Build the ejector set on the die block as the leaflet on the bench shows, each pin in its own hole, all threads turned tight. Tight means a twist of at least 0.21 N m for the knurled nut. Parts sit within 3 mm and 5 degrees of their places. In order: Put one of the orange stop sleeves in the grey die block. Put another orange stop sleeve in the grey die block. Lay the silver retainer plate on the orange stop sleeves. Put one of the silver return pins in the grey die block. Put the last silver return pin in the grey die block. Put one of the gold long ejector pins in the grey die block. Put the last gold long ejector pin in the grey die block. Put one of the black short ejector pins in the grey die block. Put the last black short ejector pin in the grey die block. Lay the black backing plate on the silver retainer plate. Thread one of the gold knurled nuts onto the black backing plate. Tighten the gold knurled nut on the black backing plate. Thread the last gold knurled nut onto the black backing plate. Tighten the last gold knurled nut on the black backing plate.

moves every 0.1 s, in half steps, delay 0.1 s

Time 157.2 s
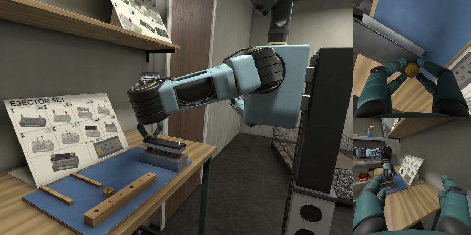C512 R532517547418507443443498582112t519434631i519566631m481566631r481434631e614550522 L481561451500600500401500484018t518517631i519483631m481482631r481517631e491517375

L501498498500348500500t500495500i500505500m500505500r500495500
L501500498500350500500
L501500498500358500500t500495500i500505500m500505500r500495500
L501500498500396500500t500495500i500505500m500505500r500495500
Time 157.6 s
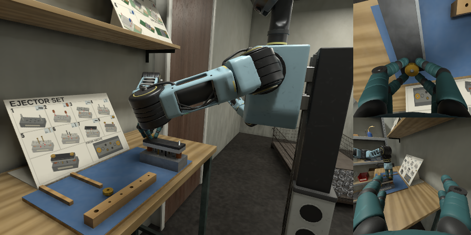C512 R532517547418507443443498582112t519434631i519566631m481566631r481434631e614550522 L481561451500600499454499411009t518512631i519487631m481486631r481513631e492520376

L501498498502446500500t500495500i500505500m500501500r500499500
L501498498500518500500t500495500i500505500r500501500
L501500498500578500500t500494500i500500499
L501500498500616500500t500497498i500504498m500506498r500495498
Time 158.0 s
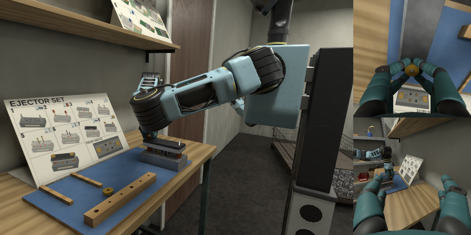C512 R532517547418507443443498582112t519434631i519566631m481566631r481434631e614550522 L481561451500600500467500406002t518508632i519490632m481487632r481512631e493521376

L501500498500634500500t500496497i500509496m500511496r500489496
L501498498500638500500t500496497i500510496m500512495r500488495
L501498498500640500500
L501498498500642500500m500509496r500490496
